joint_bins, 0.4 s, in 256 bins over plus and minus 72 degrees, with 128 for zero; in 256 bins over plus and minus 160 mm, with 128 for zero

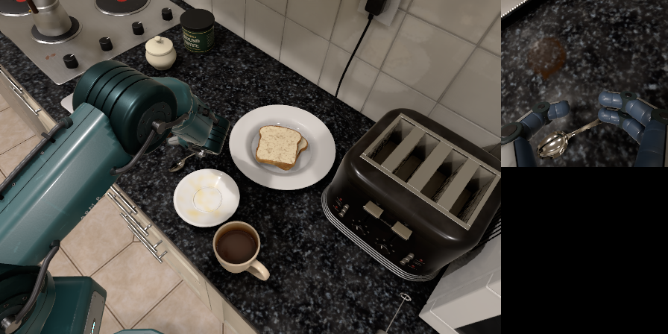R joints -80 25 68 83 78 34 -30, 234 575 40, -27 56 -78, 94 31 -11, 26, tips 0 -21 108, 10 20 109, -10 19 109. Torso joints 833. Camera 340 48 697, 5 56 -83, 100 -3 5

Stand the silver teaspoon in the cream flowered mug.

138 110 122 124 90 119 195 47 128 131 127 128 126 127 128 125 127 128
